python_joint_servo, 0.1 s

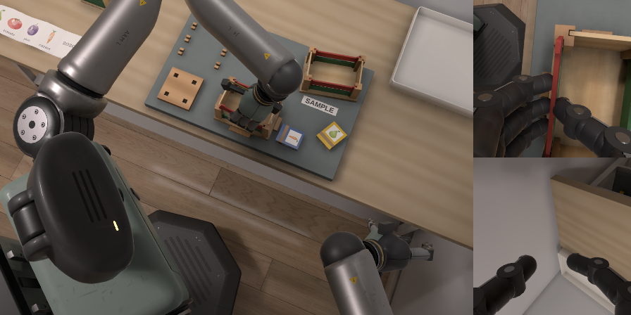R joints 127 45 -128 133 -74 -40 41, 574 -284 236, 76 -22 -62, -37 63 -68, 27, tips 0 -23 145, 23 102 129, 0 21 146, -23 102 129. L joints 114 22 -127 105 -73 27 21, 445 186 107, -27 19 -94, 79 61 -10, 0, tips 0 9 144, 23 -7 146, 0 -7 146, -23 -7 146. Torso joints 727. Base. Camera 204 -191 1235, 15 25 -96, 86 -52 0
right.servo_j([2.213, 0.784, -2.236, 2.327, -1.294, -0.699, 0.716])
right.gripper.move(0.027)
right.move_thumb(0.000, -0.023, 0.145)
right.move_index(0.023, 0.102, 0.129)
right.move_middle(0.000, 0.021, 0.146)
right.move_ring(-0.023, 0.102, 0.129)
left.servo_j([1.983, 0.381, -2.216, 1.836, -1.276, 0.470, 0.375])
left.gripper.move(0.000)
left.move_thumb(0.000, 0.009, 0.144)
left.move_index(0.023, -0.007, 0.146)
left.move_middle(0.000, -0.007, 0.146)
left.move_ring(-0.023, -0.007, 0.146)
torso.move(0.727)
base.move(0.000, 0.000, 0.000)

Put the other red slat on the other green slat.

left.move_thumb(0.000, -0.015, 0.129)
left.move_index(0.023, 0.007, 0.140)
left.move_middle(0.000, 0.005, 0.140)
left.move_ring(-0.023, 0.006, 0.140)
